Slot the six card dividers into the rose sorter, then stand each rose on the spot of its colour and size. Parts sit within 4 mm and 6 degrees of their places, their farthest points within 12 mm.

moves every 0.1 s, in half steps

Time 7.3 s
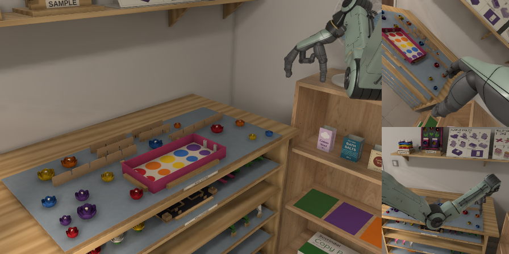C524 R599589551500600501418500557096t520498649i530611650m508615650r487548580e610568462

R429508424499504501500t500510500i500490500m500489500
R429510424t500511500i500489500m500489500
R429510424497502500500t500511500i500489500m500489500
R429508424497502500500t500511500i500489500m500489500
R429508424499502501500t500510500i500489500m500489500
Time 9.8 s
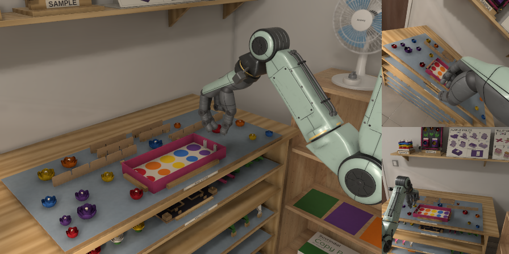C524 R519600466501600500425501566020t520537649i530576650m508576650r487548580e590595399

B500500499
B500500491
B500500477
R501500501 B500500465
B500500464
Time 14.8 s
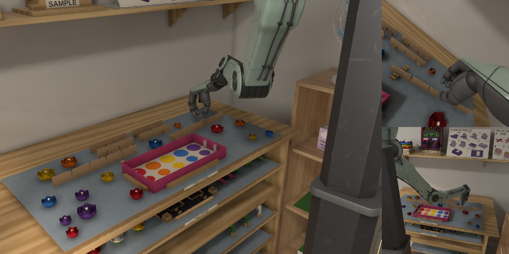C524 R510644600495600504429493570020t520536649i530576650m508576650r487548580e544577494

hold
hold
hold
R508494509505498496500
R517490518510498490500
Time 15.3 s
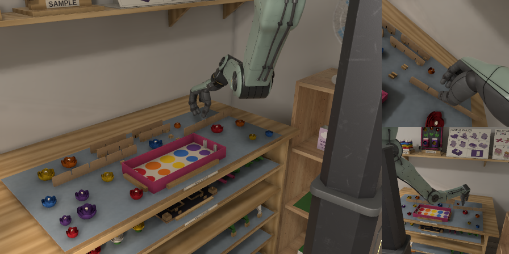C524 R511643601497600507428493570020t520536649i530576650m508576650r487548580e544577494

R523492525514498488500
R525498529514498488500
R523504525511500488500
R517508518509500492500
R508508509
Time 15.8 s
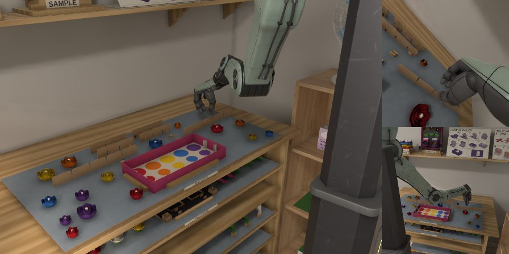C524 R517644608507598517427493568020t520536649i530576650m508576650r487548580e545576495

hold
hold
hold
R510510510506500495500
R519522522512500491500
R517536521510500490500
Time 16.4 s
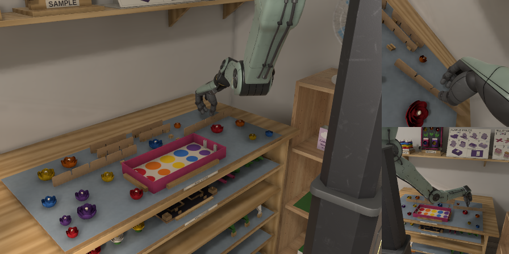C524 R519646610510597522427492568020t520536649i530576650m508576650r487548580e545575497

R510544513509500492500
R503542502
R500530500
R500514500
hold
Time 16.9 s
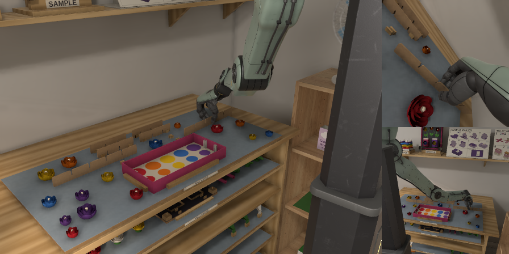C524 R521655612513596525427492567020t520536649i530576650m508576650r487548580e544573500

hold
hold
Rt500502500i500498500m500498500
Rt500505500i500495500m500494500
hold
Rt500505500i500495500m500494500
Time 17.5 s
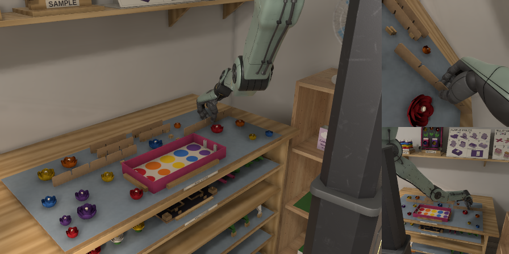C524 R521655612513596525427492567011t520541649i530571650m508570650r487548580e544573499

Rt500504500i500495500m500494500
Rt500504500i500495500m500494500
Rt499504500i500494500m500494500
Rt499505500i500494500m500496499
Rt500503499i500499499m500498498
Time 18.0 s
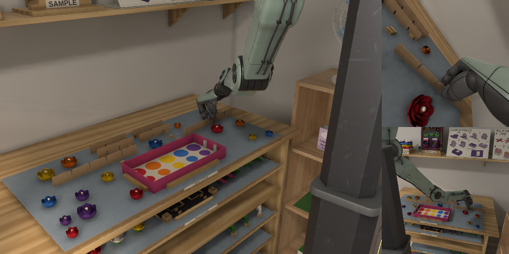C524 R521655612513596525427492567000t519545649i531564651m508564651r487548580e544573499

Rt501510496i499497498m500495497r500500497
Rt502516494i498494497m499492496r500500496
Rt502517494i498492497m499492496
R500498500i499491497m499491496r500500497
R500488500r500500497
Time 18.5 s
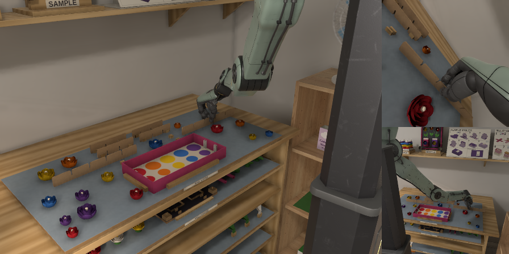C524 R521655612513596525426493567000t520547648i531564650m508563650r487548575e544573499

R500478500r500500497
R500466500r500501497
R498458499r500501497
R500456497
R501462498r500501497
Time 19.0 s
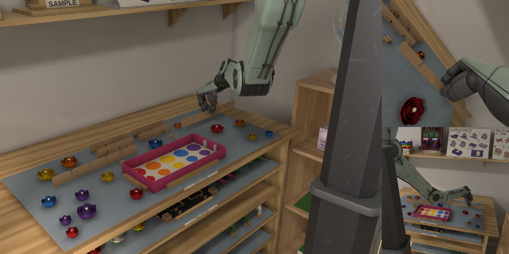C524 R521645612513596526426492567000t520547648i531564650m508563650r487549571e545576496

R500476500
hold
Rr500502498
hold
R500498497
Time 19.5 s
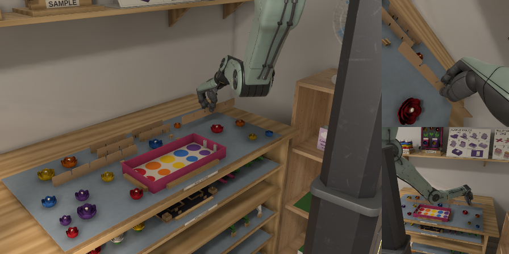C524 R521643612513596525427492567000t520547648i531564650m508563650r486552567e545576495

R492490481
R481482458
R472486434500502500500
R464494418
R461500410500502500500
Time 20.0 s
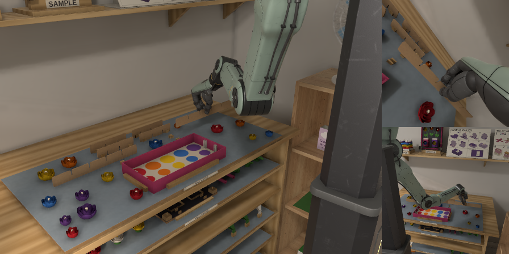C524 R514640596514596526427492568000t520547648i531564650m508563650r486552567e543585481

R459500409500502500500
R462502408
R462502408498502499500
R460502407
R459502406499502502500
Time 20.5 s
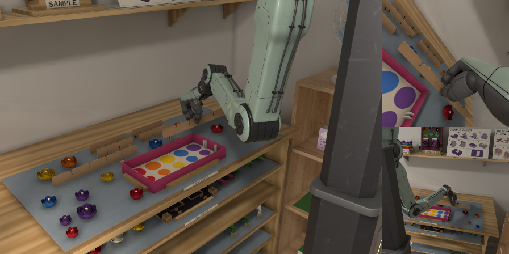C524 R503640571515596525429492570000t520547648i531564650m508563650r486552567e543593458

R460502407499502502500
R462500408500502500500
R462502408
R461502410497502500500
R461502410497502500500
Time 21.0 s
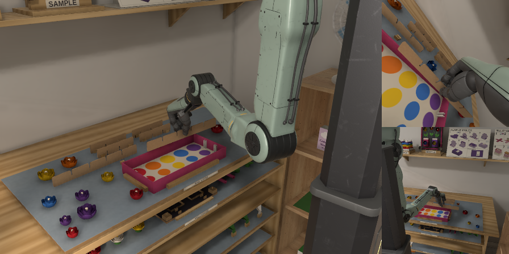C524 R493640545515596525430492571000t520547648i531564650m508563650r486552567e547596438

R463502414
R468502426500502500500
R474504438
R481512453
R487516468
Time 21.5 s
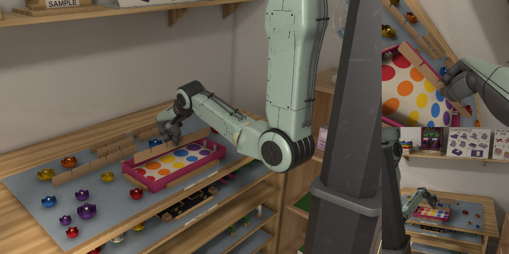C524 R485642527515596525431492572000t520547648i531564650m508563650r486552567e554595428

R492512484
hold
R500500500499500502500
hold
hold
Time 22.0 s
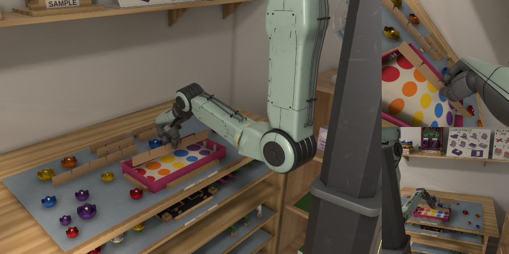C524 R485643526515596525431492572000t520547648i531564650m508563650r486552567e555595427

R499504502501494498500
R499508502501488498500
R500512500501490498500
R501514498502496497500
R498512499
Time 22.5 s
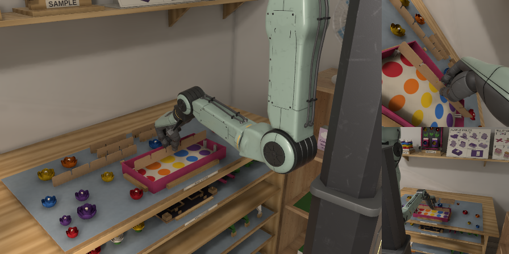C524 R485645526515595527427493567000t520547648i531564650m508563650r486552567e555595427

R498508499504500498500
R498504499
hold
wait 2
R502502501
hold
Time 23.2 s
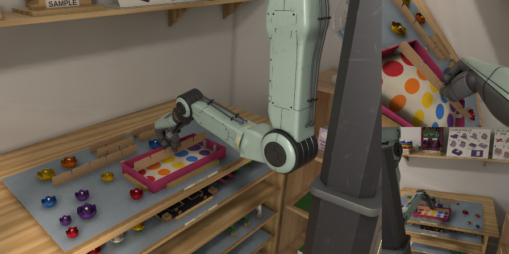C524 R484646526516595528426492567000t520547648i531564650m508563650r486552567e556595427

R502502501
R502504501499500502500
R500504503
R499504502500498500500
R500504500500500500500t503517494i497491496
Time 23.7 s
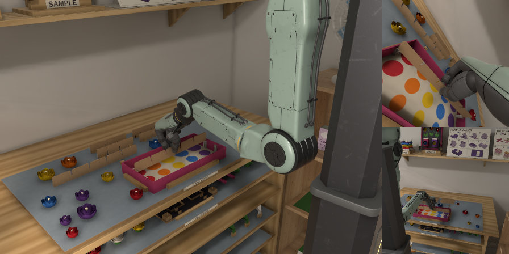C524 R485647526515595528426492567000t520547648i531564650m508563650r486552567e556595427

R501504498
R501506498
R500508500
R500510503499500502500
R500512503
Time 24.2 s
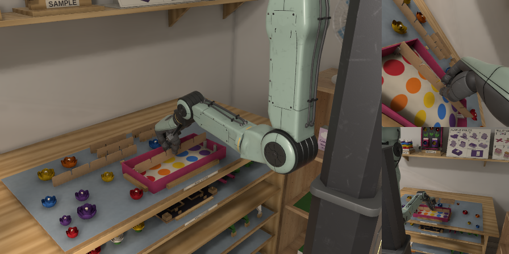C524 R485649526515595528427492567000t520547648i530564650m508563650r486552567e556595427

R500512500
R500512500
R502512501
R502512501
R500512500
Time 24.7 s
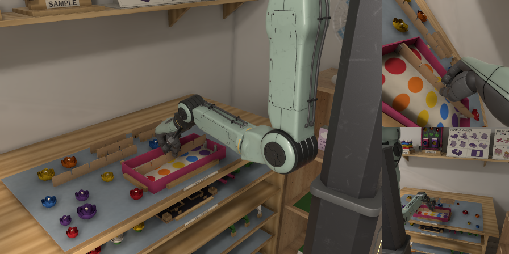C524 R485651526514595528427492567000t520547648i530564650m508563650r486552567e556595427

R500514500
R502514501
R500512500
R500514500
R500514500i499492497m500492496
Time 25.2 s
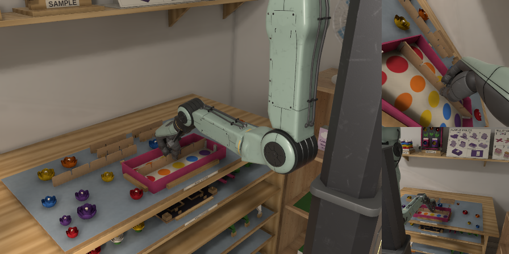C524 R485654526514595528427492567000t520547648i530564650m508563650r486552567e556595427

hold
hold
R500500500
hold
hold
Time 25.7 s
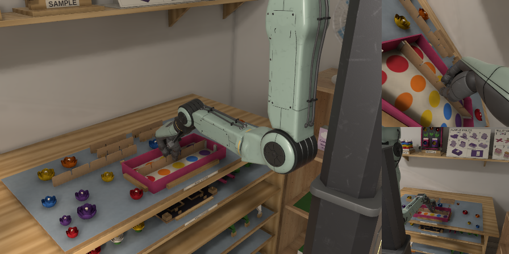C524 R485654526514595527427492567000t520547648i531564650m509563650r486552567e556595427

hold
R500500500
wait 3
Rt502516494
R500502500t501508497i499496498m499496498
R500504500t500499500i500501500m500500501
R500506500m500501500
Ri500501500
Rt500499500i500501500m500501499
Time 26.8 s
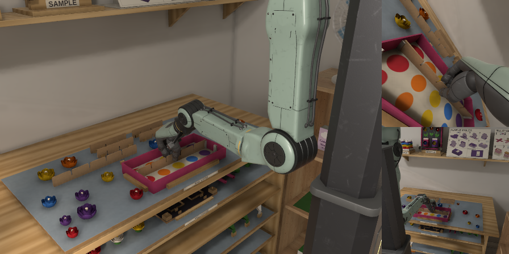C524 R485655526514595528427492567001t520545648i531565650m509565650r486552567e556595427

Ri500502500m500502500
Rt500495500i500506500m500506500r500499501
Rt500491500i500509500m500511500r500498506
Rr500496508
Rt500496500m499505500r500497508
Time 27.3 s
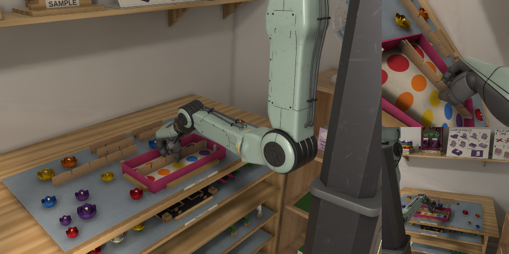C524 R485655526514595527427492567020t520536649i531574650m509575650r487549574e556595427

Ri500502500r500499506
Rr500500504
Rt499501500r500500503
hold
R500486500
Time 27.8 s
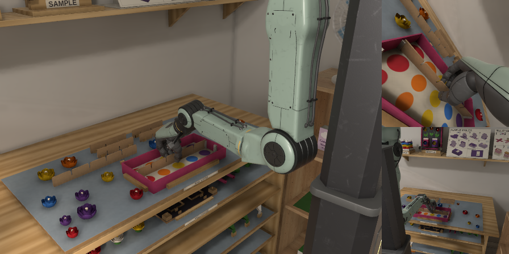C524 R485655526514595527427492567020t519537648i531576650m508576650r487548579e556595427

R497464500
R480448503496500502500
R456444505490500507500
R431458508486502512500
R410480509485504514500
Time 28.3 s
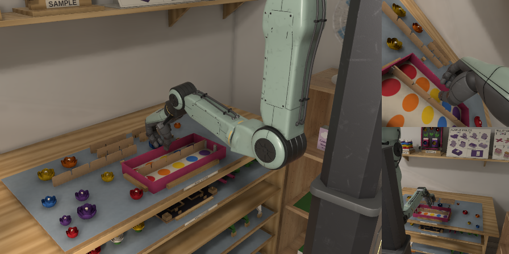C524 R473643527508598520428492569020t519537648i531576650m508576650r487548580e551596432

R398496508484504515500
R397500507484502515500
R401498508484502515500
R402498506484502515500
R411500508486502515500
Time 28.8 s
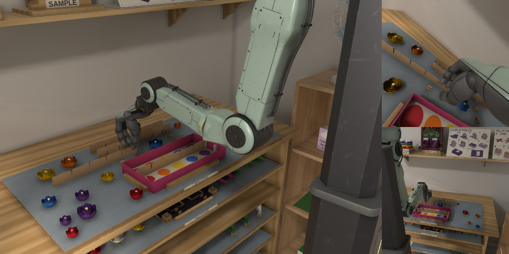C524 R445643528496600505431494572020t519537648i531576650m508576650r487548580e536594448

R422502506489502512500
R438504506492502511500
R455508503494502508500
R474508501496502505500
hold
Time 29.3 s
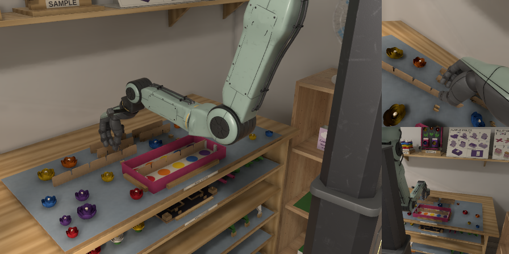C524 R431645529490599498432494573020t519537648i531576650m508576650r487548580e526591455

hold
R502500501
hold
R502510501
R503526502502498501500
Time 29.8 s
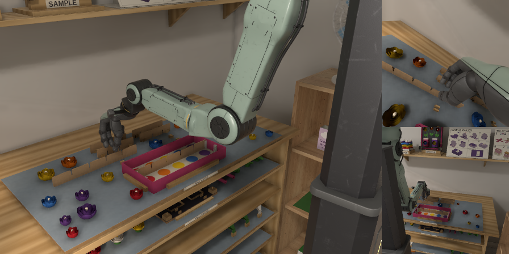C524 R432646529489599498432494573020t519537648i531576650m508576650r487548580e526591455

R505536504
R503538502
R502534501
R502526501
R502516501
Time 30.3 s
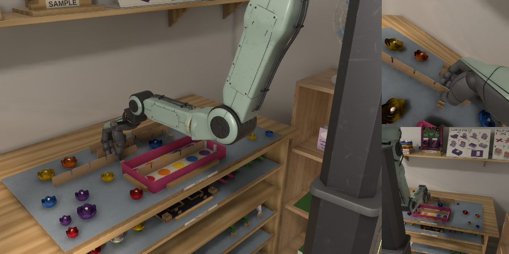C524 R432655530489599499432493573020t519537648i531576650m508576650r487548580e527591455

R500506500
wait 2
Ri500501500m500499500
Rt500503500i500497500m500496500
Rt500504500i500496500m500495500
Rt500504500m500498500
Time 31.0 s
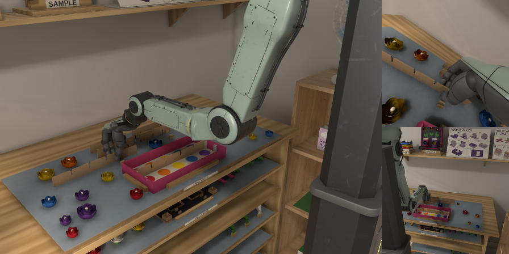C524 R432655530489599499432493573016t519539649i531574650m508574651r487548580e527591455

Rt500504500i500496500m500500499
Rt500504500i500496500
Rt500504500i500496500
Rt500504500i500495500
Rt500504500i500496500
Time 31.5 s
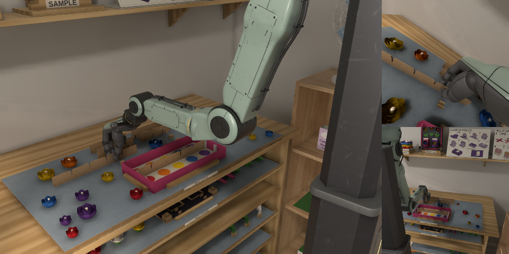C524 R432655530489599499432493573007t519545649i531568650m508575650r487548580e527591455

Rt500504500i500495500
Rt500499500i499499500
Rt501506498i499497499m500496499r500501499
Rt501513495i498494497m500494498r500500496
Rt502517494i498492497m500493497
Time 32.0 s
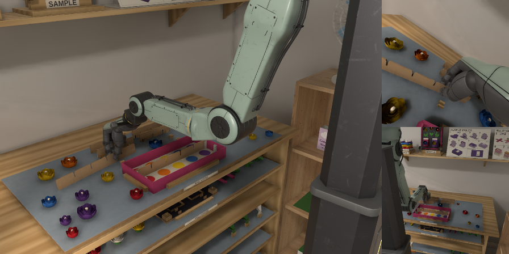C524 R432655530489599499432493573001t519548648i531565650m508571649r487549578e527591455

Ri498492497r500500496
R499490502i498491497m499496499r500500497
R499478502m499496499r500500497
R500466500t502515495r500501497
R500456500i498490496m500496498r500501497
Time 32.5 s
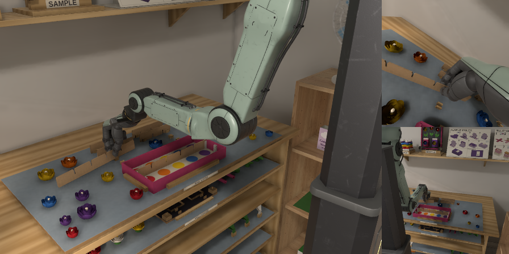C524 R432651530489599499432493573000t519549648i530564650m508569648r487549572e527591455

R500452500
R501454498m500495498r500501497
R501468498
R500486500
Ri499491497r500502498
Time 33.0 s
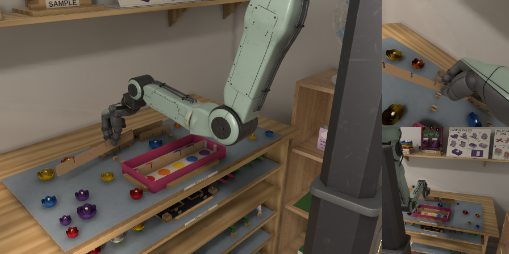C524 R433641530489599499432493573000t519549648i530564650m508569648r487550569e527592454

hold
hold
R516496499500502500500
R541490499
R570492498502504501500
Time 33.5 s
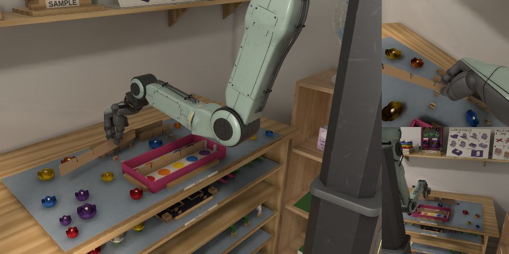C524 R436640530489599499433493573000t519549648i531564650m508569648r486552567e530592453

R590496498502506501500
R598500497500508503500
R602500497500508503500
R604502496502506501500
R604502496502506501500
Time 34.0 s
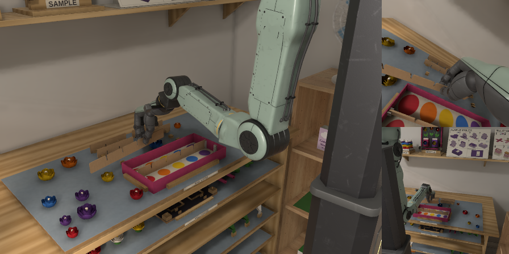C524 R463640529486599501438490577000t519549648i531564650m508569648r486552567e545596440

R605502497502508501500
R605500497501508498500
R602502497501508498500
R600502498502508501500
R591502499502506501500
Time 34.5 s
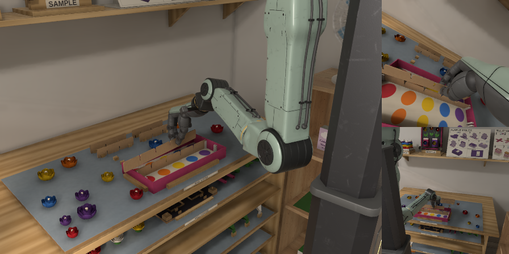C524 R491640528484599504444488582000t519549648i531564650m508569648r486552567e553595425

R580504498501506498500
R564510498
R546516499500502500500
R526514499500502500500
hold
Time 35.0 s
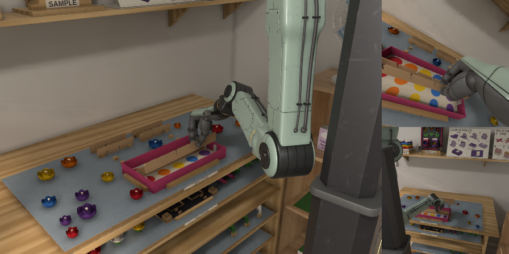C524 R507642528484599505446487583000t519549648i531564650m508569648r486552567e552594418

hold
R499502502
R499506502498502499500
R499508502498504499500
R499508502501502498500
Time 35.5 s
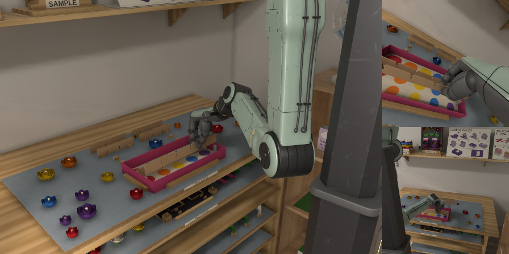C524 R507644528485599505448488584000t519549648i531564650m508569648r486552567e552594418

R500510500502500497500
R500510497502500497500t504515494
R498508499
R498504499501500498500
hold
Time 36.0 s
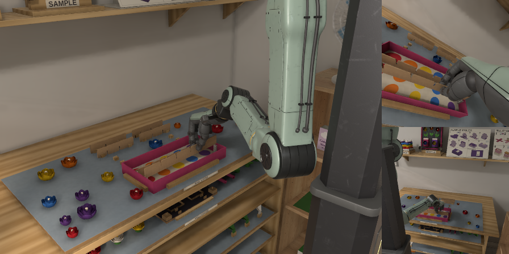C524 R507646528487599507447487584000t519549648i531564650m508569648r486552567e553594418

hold
R500500500
R501500498
R503502500500502500500
R503504500
R500504500499500502500
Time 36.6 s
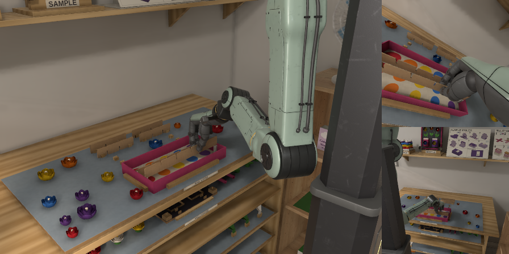C524 R507646528487599507448488585000t520549648i531564650m508569648r486552567e553594417

R499504502
R498504503
R500502500
R502504497
R501508498
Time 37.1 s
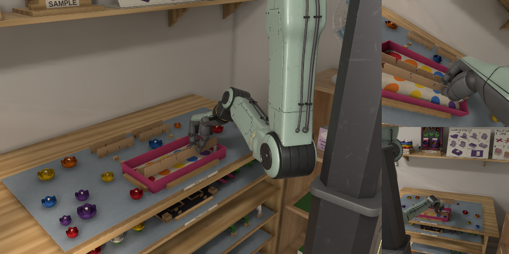C524 R507647528486599506448487584000t520549648i531564650m508569648r486552567e553594417

R500510500
R500512500
R500514500
R500516500499500502500
R500518500
